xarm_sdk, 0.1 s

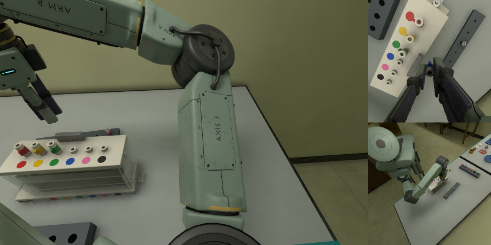R 344 427 225, 0 1 -100, 46 89 1, 13. Base. Head 26 46. Camera 228 35 480, 62 30 -72, 44 -90 0
arm.set_servo_cartesian([343.8, 427.0, 224.9, 179.6, -0.1, 152.6])
arm.set_gripper_position(90)
base.move(0.0, 0.0, 0.0)
head.move(26.0, 46.0)

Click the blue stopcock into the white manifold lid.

arm.set_servo_cartesian([339.2, 394.6, 230.4, 180.1, 0.1, 173.4])
arm.set_gripper_position(53)
base.move(-0.1, 0.1, 0.0)
